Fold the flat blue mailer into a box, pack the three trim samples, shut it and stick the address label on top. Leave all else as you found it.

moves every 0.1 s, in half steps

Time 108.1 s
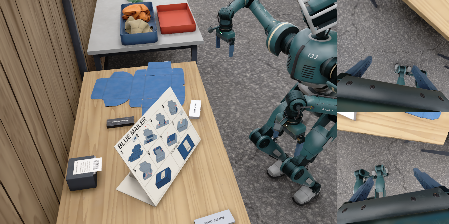C538 R566724667500600500456500590110e608673730 L605735491501600500455500590110e679695491

hold
hold
L496500500500502502500
L492502500500504504500
L486502503500508508500
L480502503498512510500
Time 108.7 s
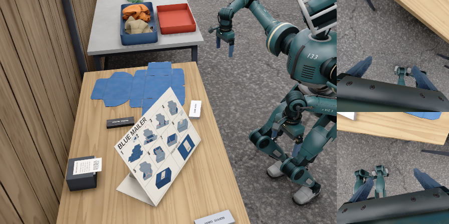C538 R566724667500600500456500590110e608673730 L604735491497600500458498591110e679695491

L476504503499514514500e504498500
L470504505499516518500e506494500
L466500506499520520500
L460498506497524522500
L456500506495526526500e504504498
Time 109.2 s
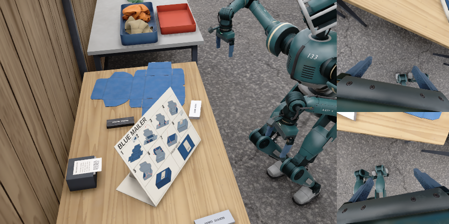C538 R566724667500600500456500590110e608673730 L594736493478598501478494597110e680695491

L452496508493528528500e508496500
L448492510491530530500e506498500
L445486515490532535500e506504498
L443482515488534539500e510504498
L443476517486536541500e510498500
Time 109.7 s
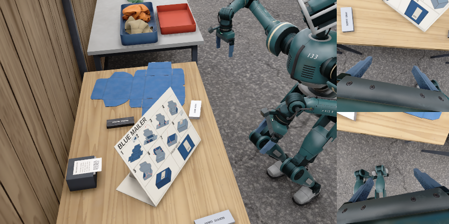C538 R566724667500600500456500590110e607673730 L579733496449586503509502600110e681695491

L443470519482536541500e508498500
L445462523478536545500e510504498
L447458525476536547500e510504498
L451452526474536549500e510504498
L455442528471534553500e512504497
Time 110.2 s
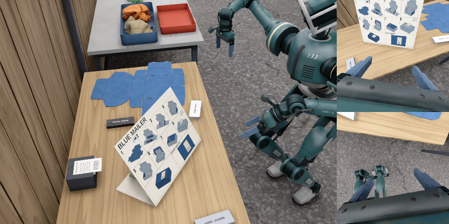C538 R566724667500600500456500590110e608673730 L564721503419558510535534587110e683696491

L461436530467532556500e508500500
L467432526461528556500e510500500
L475430519449524559500e506500500
L481436513435522561500e502500500
L484450509426518554500e498500500
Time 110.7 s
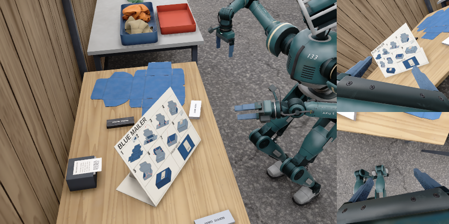C538 R566724667500600500456500590110e608673730 L557705508403519515524580555110e685695490

L488468509426516544500
L493480518432516535500
L497486530438520533500e490504500
L502494544441526529500e486496503
L509502558445530525500e488494503
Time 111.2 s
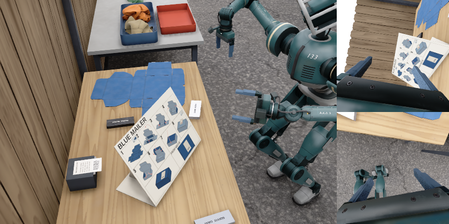C538 R566724667500600500456500590110e608673730 L556699516405497532493599488110e683695491

L515512567447536523500e488494503
L524522573445542519500e482488505
L532530575439544519500e488486505
L544530574429548527500e490486504
L555528569418554538500e492486504
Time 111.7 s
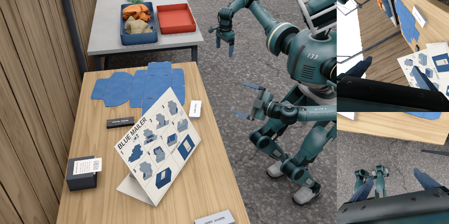C538 R566724667500600500456500590110e608673730 L563705535423505564462577449110e679692492

L565526561408558550500e498490502
L570528551407562559500e504488502
L572532535411564560500e502484504
L567536519417566558500
L562538503420566554500
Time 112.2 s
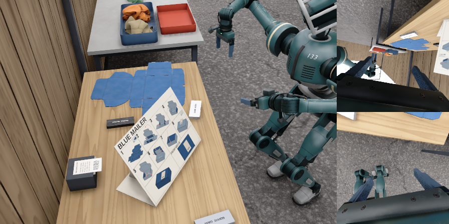C538 R566724667500600500456500590110e608673730 L583715546460543581408486462110e680689493

L557538487426564550500
L553538473432564543500
L548536464436562535500
L542530456439558529500
L538526452445556523500
